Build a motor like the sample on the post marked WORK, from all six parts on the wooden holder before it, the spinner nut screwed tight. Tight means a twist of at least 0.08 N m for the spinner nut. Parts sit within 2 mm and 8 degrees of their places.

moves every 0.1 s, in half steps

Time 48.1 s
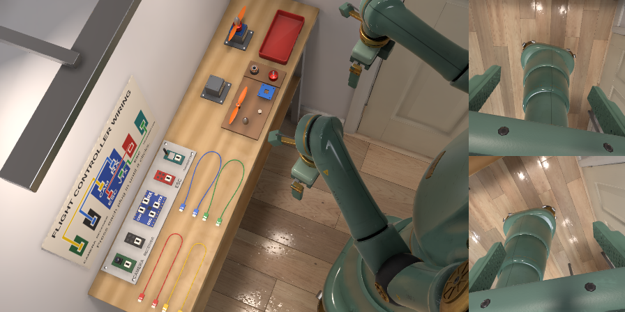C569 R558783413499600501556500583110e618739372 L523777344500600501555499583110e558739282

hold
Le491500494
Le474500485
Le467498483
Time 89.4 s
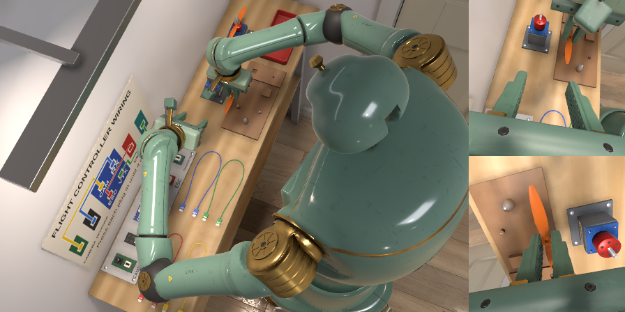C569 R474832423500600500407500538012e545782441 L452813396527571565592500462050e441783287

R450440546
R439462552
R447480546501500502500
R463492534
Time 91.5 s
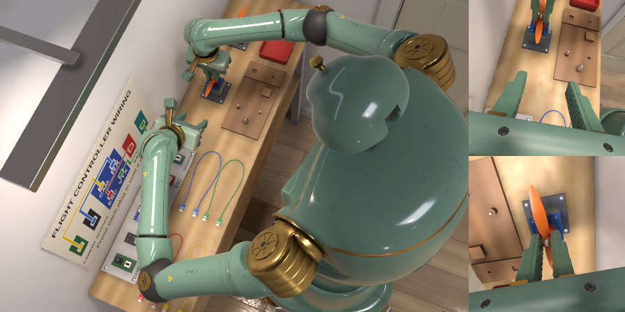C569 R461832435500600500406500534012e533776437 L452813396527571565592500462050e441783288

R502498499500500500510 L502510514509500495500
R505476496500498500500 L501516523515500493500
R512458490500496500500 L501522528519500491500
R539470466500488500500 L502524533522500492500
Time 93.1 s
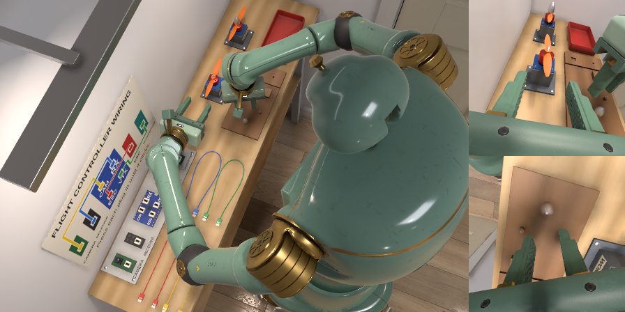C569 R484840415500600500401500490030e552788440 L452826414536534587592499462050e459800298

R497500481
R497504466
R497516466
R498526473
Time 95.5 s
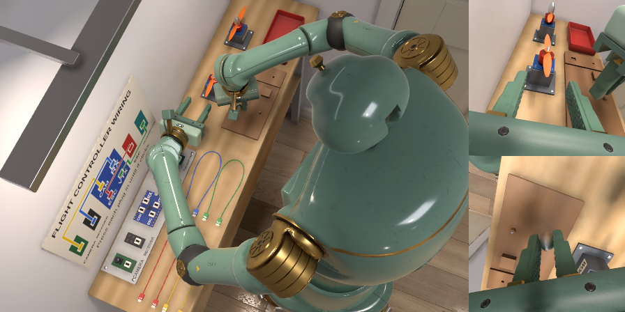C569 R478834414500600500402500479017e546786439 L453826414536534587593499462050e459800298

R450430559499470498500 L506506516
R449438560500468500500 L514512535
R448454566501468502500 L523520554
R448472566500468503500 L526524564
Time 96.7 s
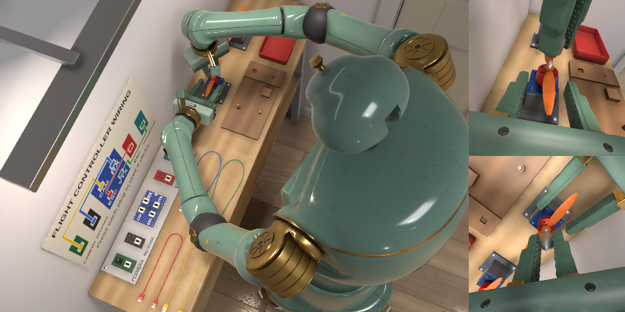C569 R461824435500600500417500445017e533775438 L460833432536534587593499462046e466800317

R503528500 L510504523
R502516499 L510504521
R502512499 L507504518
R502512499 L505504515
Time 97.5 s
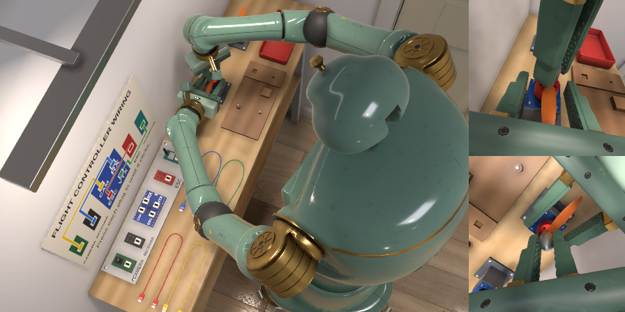C569 R461829435500600500416500445017e533777436 L462834437535534587593500463046e468798323

hold
L500500500500500500474
hold
hold
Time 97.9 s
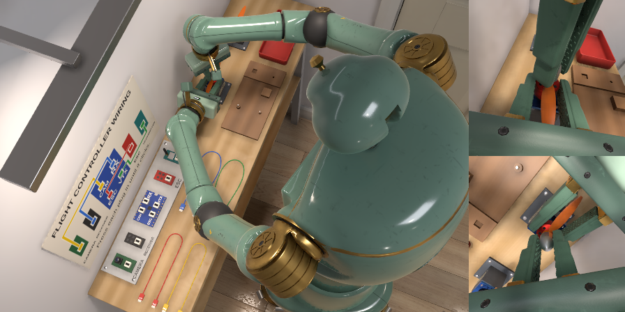C569 R461829435500600500416500445017e533777436 L462834437535534587593500463027e468798323

hold
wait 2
R502502499500510500500 L500500500500500500490
R502502499502528499500
R502502499502562499500
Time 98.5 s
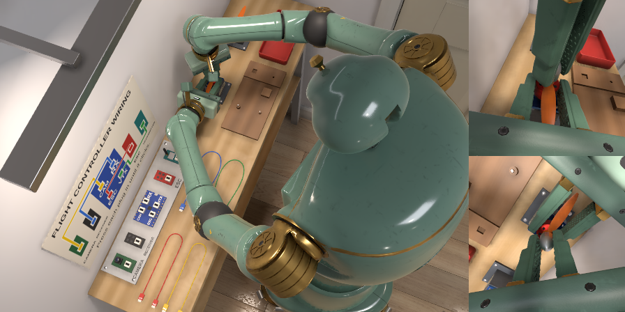C569 R461829435500600500409500459017e533777436 L462834437535534587593500463027e468798323

R502502499500592500500
R500502500500606500500
R500502500502610499500
R500502500502610499500
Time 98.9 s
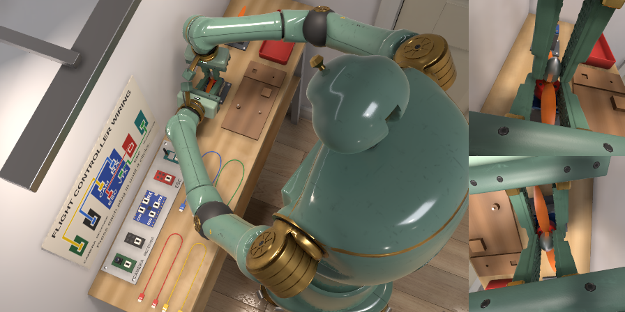C569 R461829435500600500404500528017e533776437 L462834437535534587593500463027e468798323

R500502500500608500500
R500502500500610500500
R500502500502610499500
R502502499502610499500e500506497
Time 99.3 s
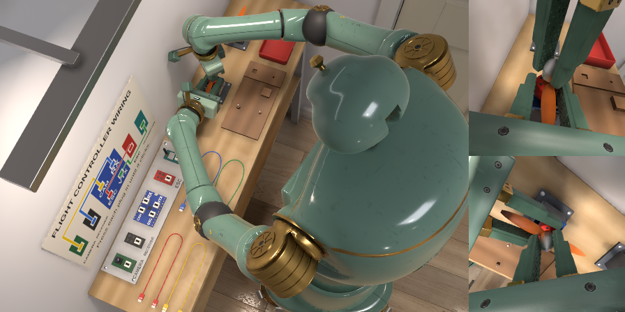C569 R461829435500600500465500594017e533776437 L462834437535534587593500463027e468798323

R502502499501610502500
R502502499500610500500
R502502499500610500500
R502502499502610499500
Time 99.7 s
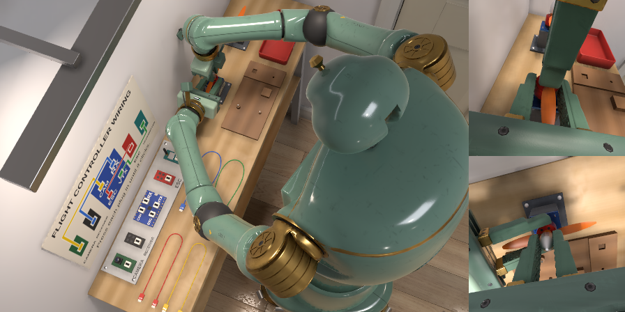C569 R461829435500600500537500593017e533776437 L462834437535534587593501463027e468799323

R502502499502610499500
R502502499500610500500
R502502499500610500500
R502502499500610500500
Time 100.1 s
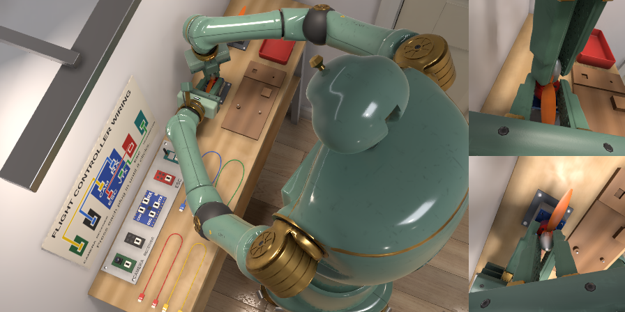C569 R461829435500600500597500524017e533776437 L462834437535534587593500463027e468799323

R502502499502610499500
R502502499502610499500
R502502499501602502500
R502502499501562502500
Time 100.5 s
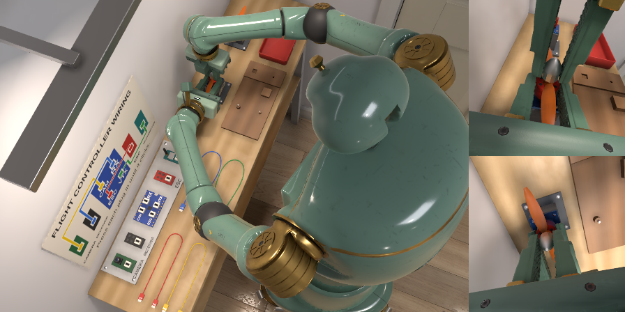C569 R461829435500600500587500450017e533775438 L462834437535534587593501463027e468799323

R500502500500522500500
hold
hold
R502502499500498500515
R502502499500488500508
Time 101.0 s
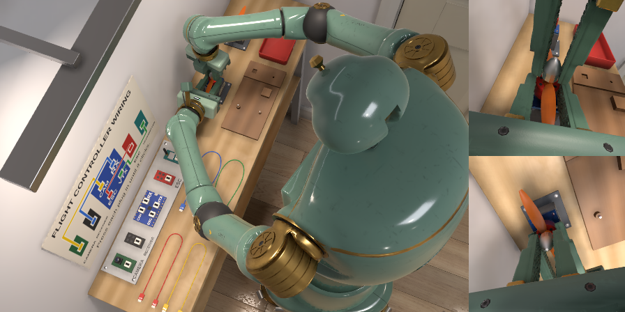C569 R461829435500600500585500447017e533775438 L462834437535534587593500463027e468799323

R502500499500450500500
R502500499499412498500
R502500499497394500500
R502500499497392500500
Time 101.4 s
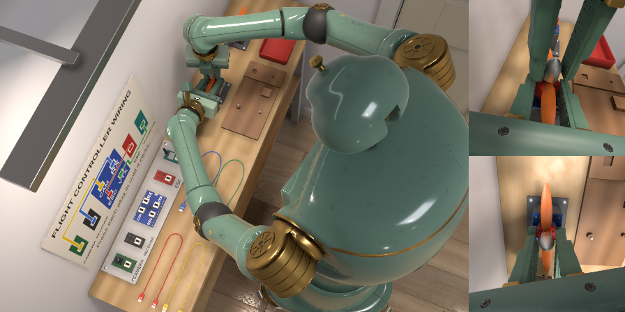C569 R461829435500600500600500491023e533775438 L462834437535534587593500463027e468799323

R500500500500392500500
R500500500500392500500
R500498500497392500500
R500498500497392500500
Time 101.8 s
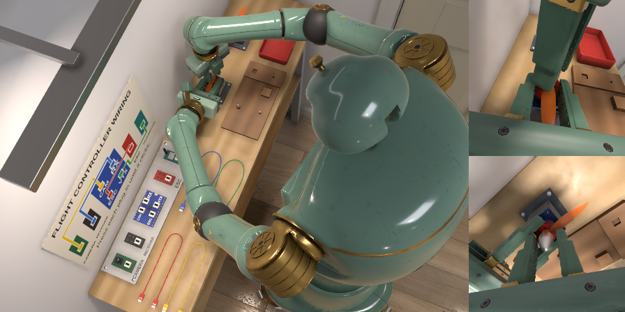C569 R461829435500600500573500568025e533776437 L462834437535534587593500463027e468799323

R500498500500392500500
R502500499500390500500
R502500499498392501500
R500498500498392501500
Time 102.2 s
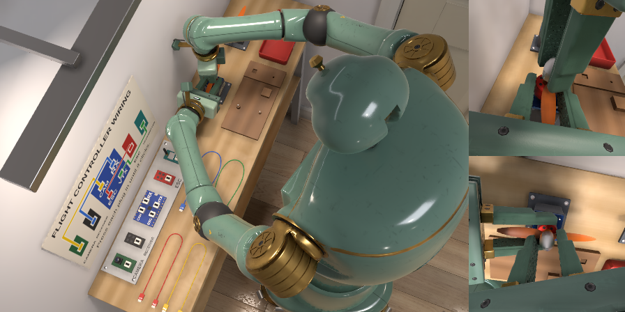C569 R461829435500600500498500600025e533776437 L462834437535534587593500463027e468799323

R500498500500392500500
R499498498500392500500
R500500500498392501500
R500500500498392501500
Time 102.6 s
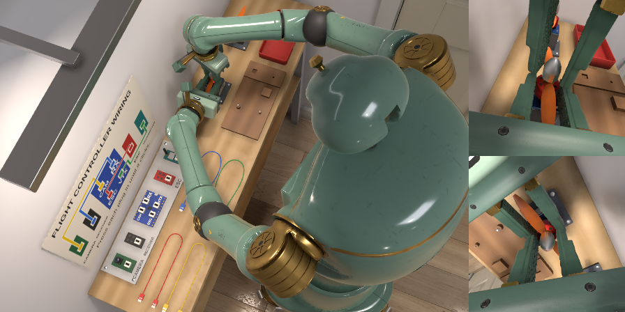C569 R461829435500600500418500557025e533777437 L462834437535534587593500463027e468799323

R502500499500392500500
R502500499500392500500
R500498500500392500500
R500498500500398500500
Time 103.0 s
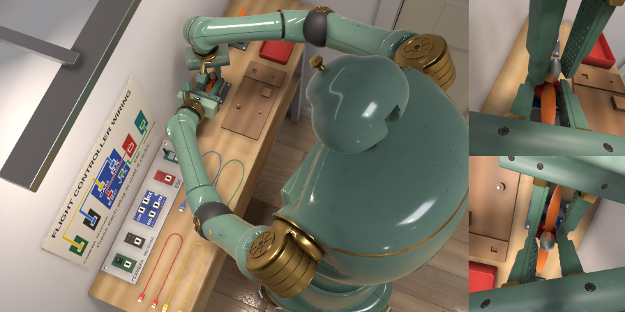C569 R461829435500600500402500478025e533777437 L462834437535534587593500463027e468799323

R500500500500428500500
R502500499500466500486
R502498499500498500500
R500500500500524500500
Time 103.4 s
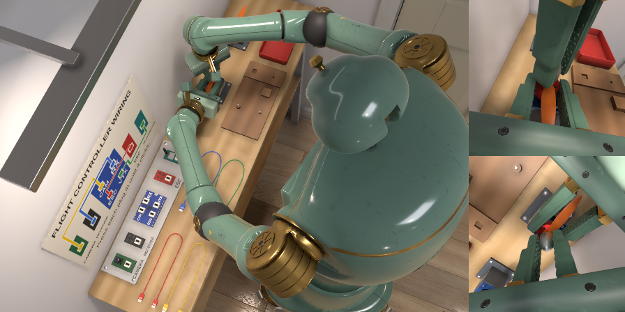C569 R461829435500600501415500448017e533777437 L462834437535534587593500463027e468799323

R500500500500560500500
R500500500500592500493
R500500500500606500500
R500498500500610500500e500504497
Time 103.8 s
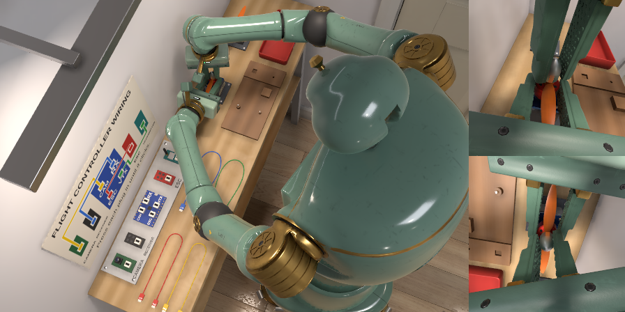C569 R461829435500600500400500508017e533777437 L462834437535534587593500463027e468799323

R500498500502608499500
R502498499502608499500
R502498499502610499500
R502498499500608500500
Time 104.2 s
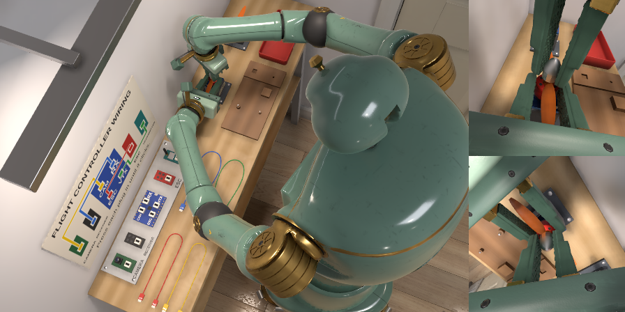C569 R461829435500600500439500579017e533777437 L462834437535534587593500463027e468799323

R502498499500608500500
R502498499502608499500
R502498499502608499500
R500498500500608500500
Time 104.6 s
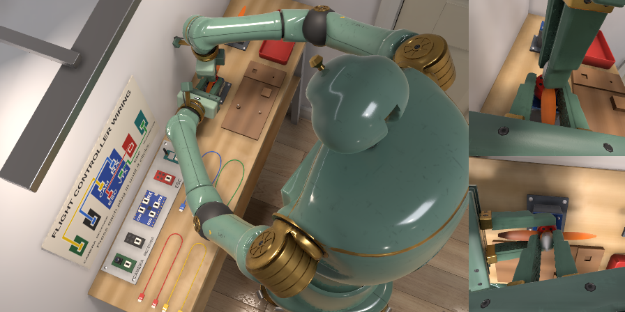C569 R461829435500600500518500598017e533776437 L462834437535534587593500462027e468799323

R500498500500608500500
R502498499502608499500
R502498499503608500500
R502498499501610502500
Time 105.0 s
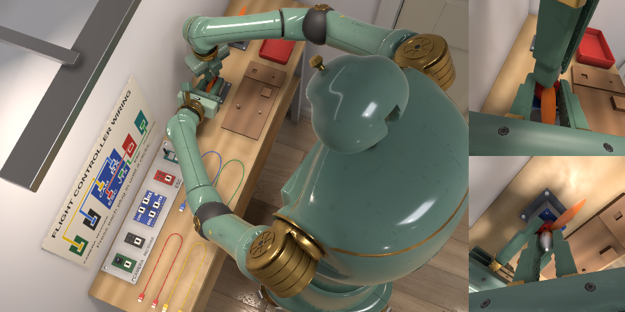C569 R461829435500600500585500553017e533776438 L462834437535534587593500462027e468799323

R502498499500608500500
R500498500500608500500e499502496
R500498500502608499500
R502498499502600499500
